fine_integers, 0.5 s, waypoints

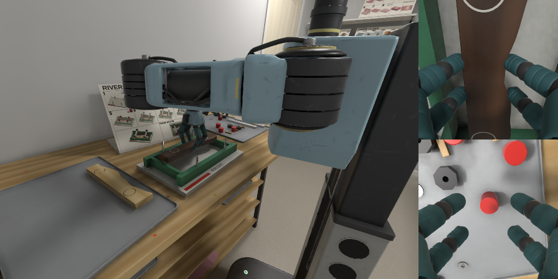R 454 -456 98, 0 0 -100, 52 86 0, 40, tips 19 -28 131, 19 28 131, -19 28 131, -19 -29 131. L 415 -64 73, 2 2 -100, -98 20 -1, 32, tips 19 20 130, 19 -28 131, -19 -28 131, -19 27 131. Base. Camera 76 521 376, 38 -84 -39, -90 -43 4
45429,-45645,9758,-8438,-30261,-8,4041,1871,-2831,13081,1857,2830,13094,-1857,2806,13104,-1857,-2866,13064,41482,-6406,7347,-19725,24124,78,3179,1891,2020,12977,1857,-2779,13074,-1857,-2807,13076,-1857,2672,13051,0,0,0

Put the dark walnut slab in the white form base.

45419,-45647,9762,-8437,-30262,-1,4050,1871,-2815,13071,1857,2850,13063,-1857,2816,13098,-1857,-2857,13050,41469,-6317,6494,-19721,24120,71,1683,1891,-780,11577,1857,2021,10174,-1857,1991,10178,-1857,-1902,10378,1,6,3
